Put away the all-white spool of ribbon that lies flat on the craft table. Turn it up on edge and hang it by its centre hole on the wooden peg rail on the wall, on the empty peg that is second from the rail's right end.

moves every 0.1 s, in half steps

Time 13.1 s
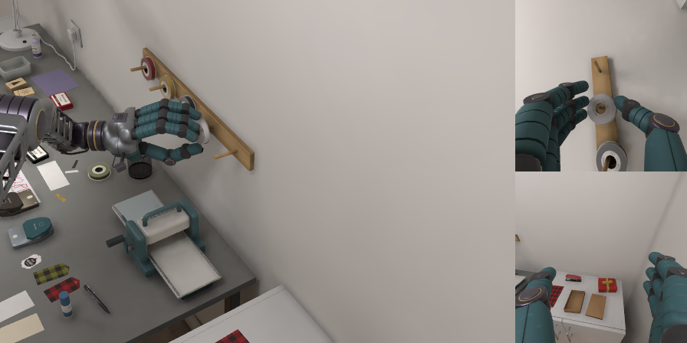C540 R517738359573523564567492426202t500381732i537616735m500616735r463616735e414632245 L466784615600494495507598516055t500544731i537461734m500461734r463454735e381716536

L523498516
L519502514
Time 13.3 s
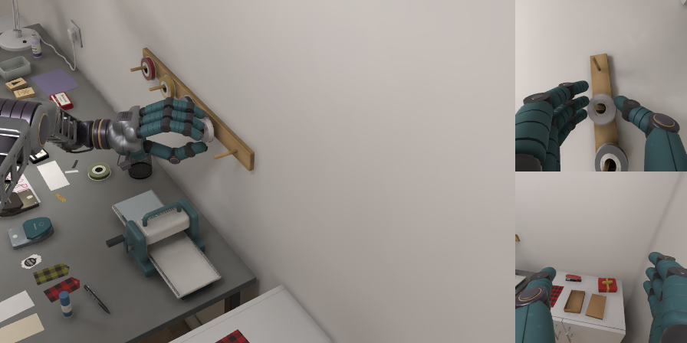C540 R517738359573523564567492426202t500381732i537616735m500616735r463616735e414632245 L469785617600494495507598516055t500544731i537461734m500461734r463454735e382719535

L513502508
L505504504
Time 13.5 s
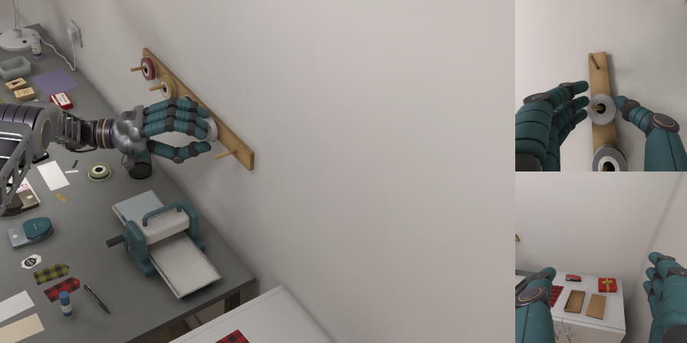C540 R517738359573523564567492426202t500381732i537616735m500616735r463616735e414632245 L471785618600494495507598516055t500544731i537461734m500461734r463454735e383721535

L498504501
L497502499
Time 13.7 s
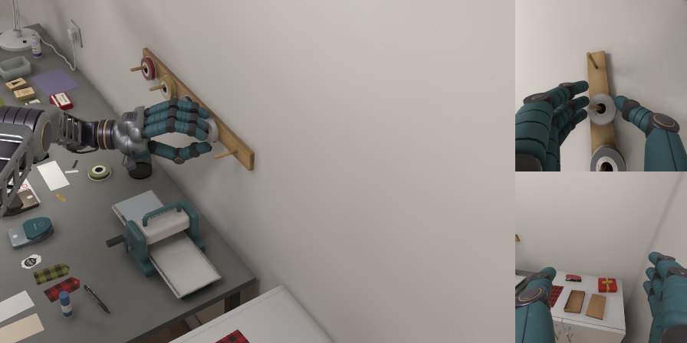C540 R517738359573523564567492426202t500381732i537616735m500616735r463616735e414632245 L471786619600494495507598516055t500544731i537461734m500461734r463454735e383723535

hold
Lt500496500r500507499
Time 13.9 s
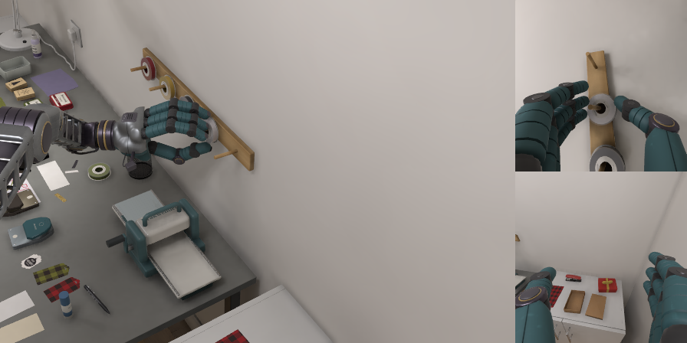C540 R517738359573523564567492426202t500381732i537616735m500616735r463616735e414632245 L471786619600494495507598516055t500544731i537461734m500461734r463454735e383723535

hold
Lt500497500r500505499
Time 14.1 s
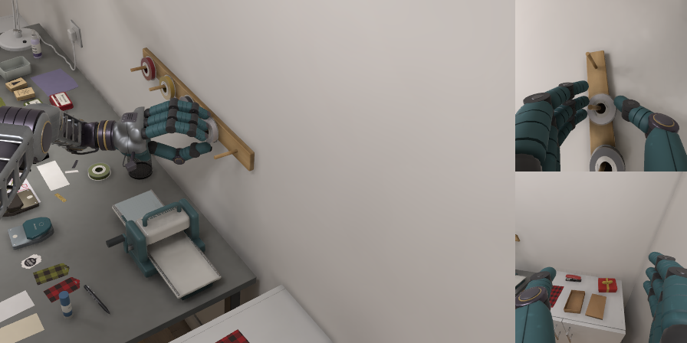C540 R517738359573523564567492426202t500381732i537616735m500616735r463616735e414632245 L471786619600494496507598516055t500544732i537461734m500461734r463454735e383723535

Lt500499500r500502500
Lt500501499i500499500m500499500r500499500
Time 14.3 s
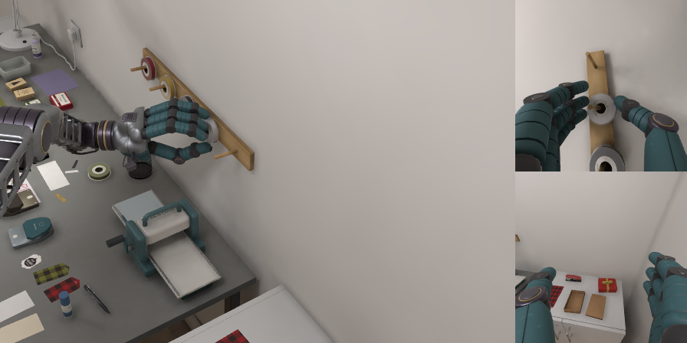C540 R517738359573523564567492426202t500381732i537616735m500616735r463616735e414632245 L471787619600494496507598516055t500544732i537461734m500461734r463454735e383723535

Lt500502499i500498500m500498500r500499500
Lt500502500i500497500m500497500r500498500
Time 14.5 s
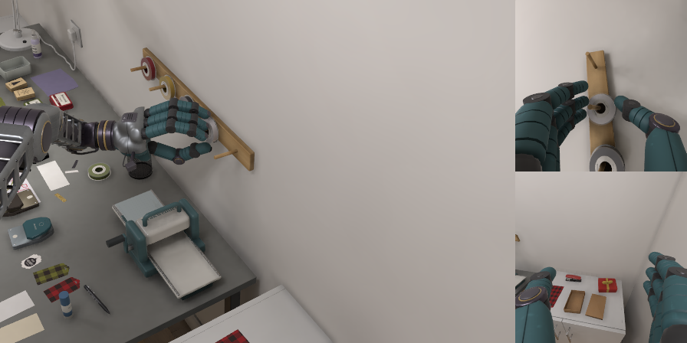C540 R517738359573523564567492426202t500381732i537616735m500616735r463616735e414632245 L471787619600494496507598516057t500545731i537460734m500460734r463452735e383723535

Lt500503500i500497500m500497500r500498500
Lt500506500i500493500m500493500r500495499
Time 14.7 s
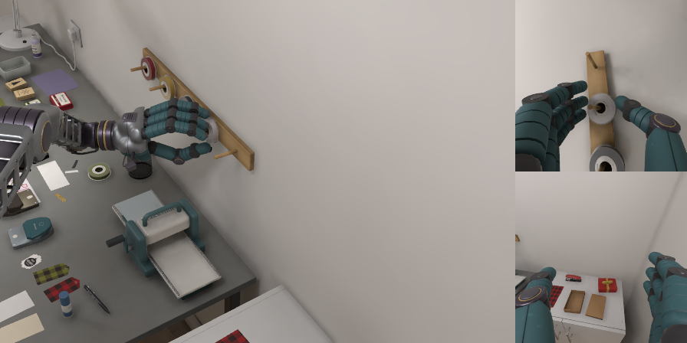C540 R517738359573523564567492426202t500381732i537616735m500616735r463616735e414632245 L471787619600494496507598516060t500546731i537458734m500458734r463451735e383723535

Lt500509500i500489500m500489500r500493499
Lr500496499
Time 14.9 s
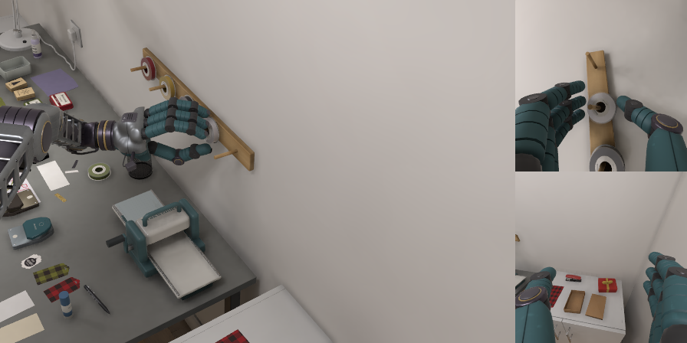C540 R517738359573523564567492426202t500381732i537616735m500616735r463616735e414632245 L471787619600494496507598516072t500552731i537451734m500451734r463447734e383723535

Lr500499500
hold
hold
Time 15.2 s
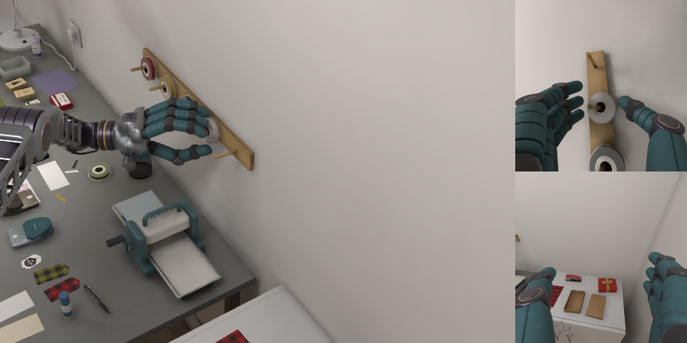C540 R517738359573523564567492426202t500381732i537616735m500616735r463616735e414632245 L471787619600494496507598516078t500554731i537447734m500447734r463447734e383723535

L495496496t500504500i500497500m500497500r500498500
L490494492t500507500i500494500m500494500r500494500
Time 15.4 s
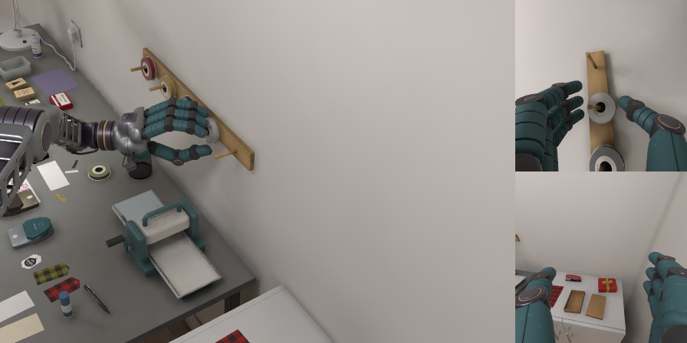C540 R517738359573523564567492426202t500381732i537616735m500616735r463616735e414632245 L471787619600494496507598516081t500556731i537446734m500446734r463446734e383723535

L481494486
L470492477
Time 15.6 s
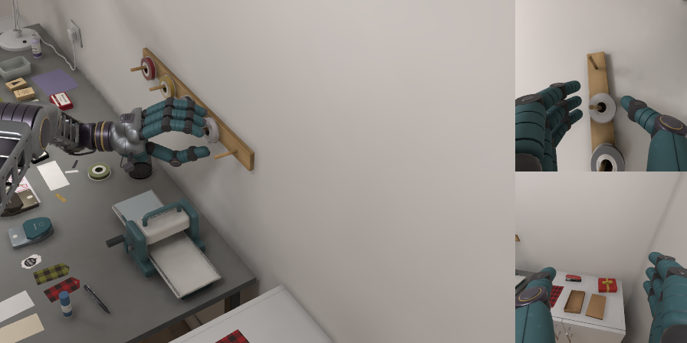C540 R517738359573523564567492426202t500381732i537616735m500616735r463616735e414632245 L469786617600494496507598516089t500560731i537442734m500442734r463442734e382720535

L458492471i500498500m500498500
L445488462t500507500i500493500m500493500r500493500
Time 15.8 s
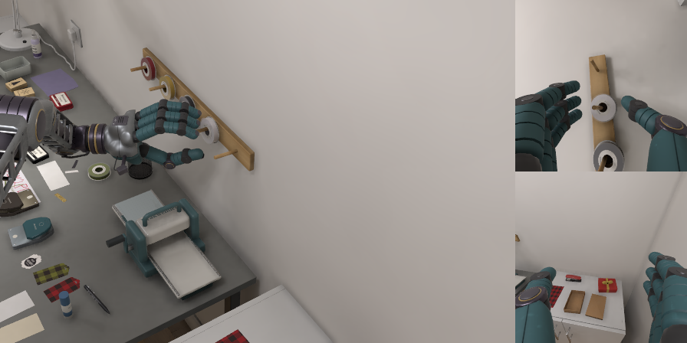C540 R517738359573523564567492426202t500381732i537616735m500616735r463616735e414632245 L464786614600494497507598516091t500561731i537442734m500442734r463441734e381716536

L435488455t500513500i500488500m500488500r500488500e482464502
L429486449t500514500i500487500m500487500r500487500
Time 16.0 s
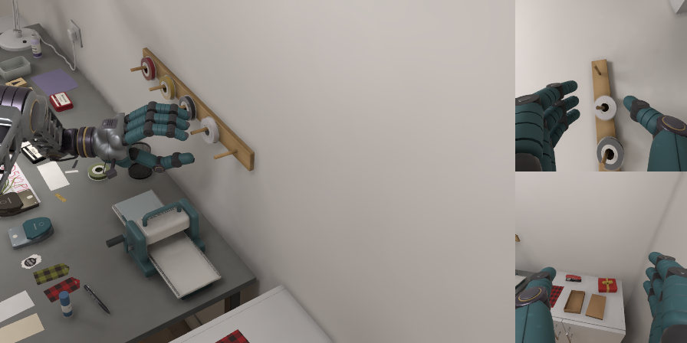C540 R517738359574523564567492426202t500381732i537616735m500616735r463616735e414632245 L457785610600494498507598516106t500568731i537434734m500434734r463434734e379710536

L429486449i500491500m500491500
L435490455
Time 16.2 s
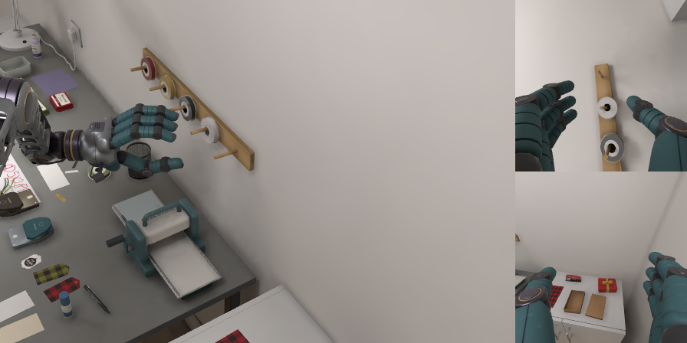C540 R517738359574523564567492426202t500381732i537616735m500616735r463616735e414632245 L450784604600494498506598516117t500574731i537428734m500428734r463428734e376704536

L444490461500506500500
L456490472
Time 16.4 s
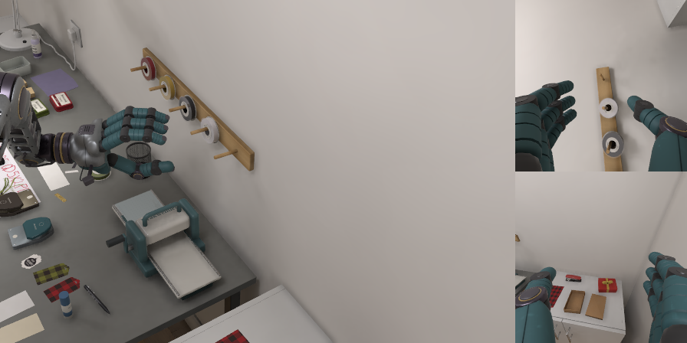C540 R517738359573523564567492426202t500381732i537616735m500616735r463616735e414632245 L445784601600494498506598516119t500575731i537428734m500428734r463428734e374701536

L468492478
L484496487
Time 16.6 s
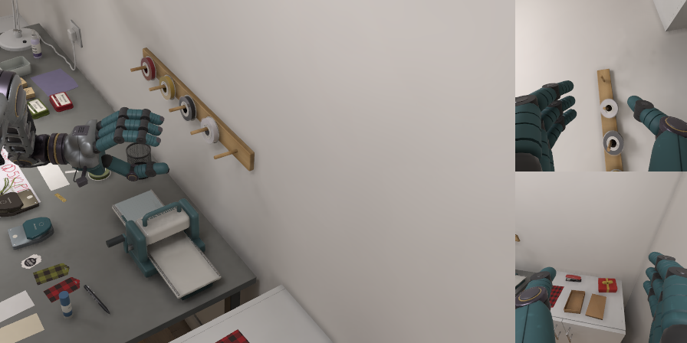C540 R517738359573523564567492426202t500381732i537616735m500616735r463616735e414632245 L442783599600494497506598516119t500575731i537428734m500428734r463428734e372700536

hold
hold
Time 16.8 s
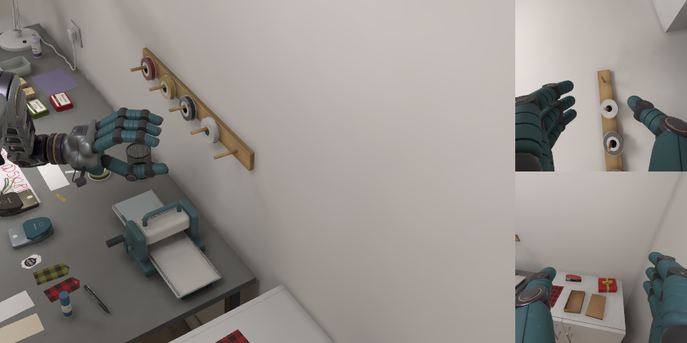C540 R517738359573523564567492426202t500381732i537616735m500616735r463616735e414632245 L442783599600494496506598516119t500575731i537428734m500428734r463428734e372700536

hold
hold
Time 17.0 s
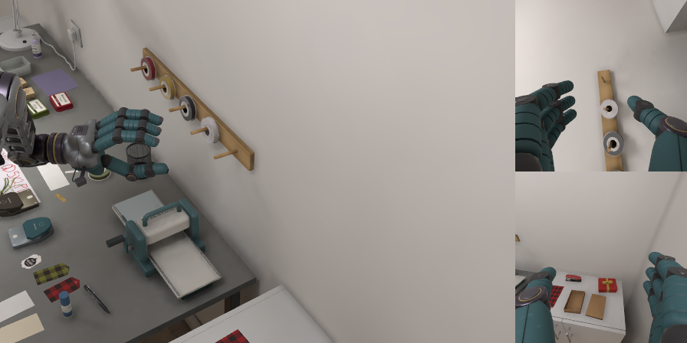C540 R517738359573523564567492426202t500381732i537616735m500616735r463616735e414632245 L442783599600494496506598516119t500575731i537428734m500428734r463428734e372701536

hold
L496496498
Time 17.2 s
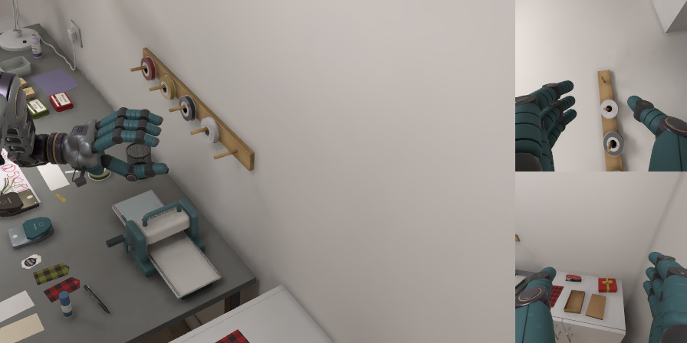C540 R517738359573523564567492426202t500381732i537616735m500616735r463616735e414632245 L442783599600494496507598516119t500575731i537428734m500428734r463428734e372701536

hold
hold
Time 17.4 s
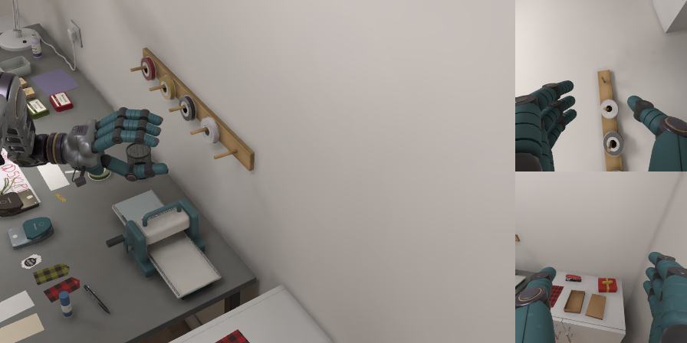C540 R517738359573523564567492426202t500381732i537616735m500616735r463616735e414632245 L442783599600494495507598516119t500575731i537428734m500428734r463428734e372701536

hold
hold
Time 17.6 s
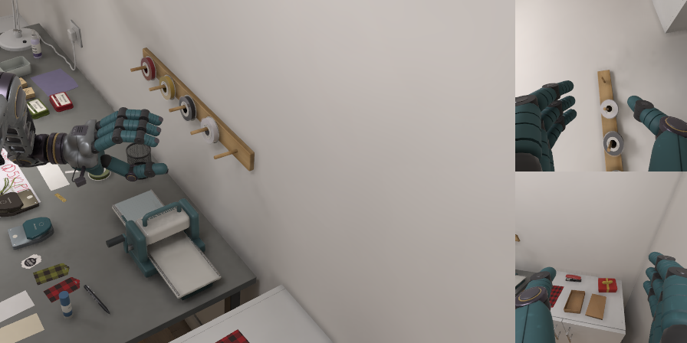C540 R517738359573523564567492426202t500381732i537616735m500616735r463616735e414632245 L442783599600494495507598516119t500575731i537428734m500428734r463428734e372701536

done
